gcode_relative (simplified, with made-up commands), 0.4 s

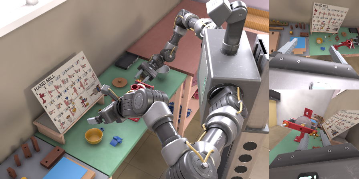R 427 -283 829, 43 90 0, 76 -36 55, 39. L 511 272 1116, 60 -45 -66, -60 -80 0, 110. Base. Camera 318 1047 1908, 8 -75 -65, -99 -10 0

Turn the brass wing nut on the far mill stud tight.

T1 G91 G1 X0.0 Y0.0 Z0.1 A-0.5 B-0.4 C-0.1 S6.8
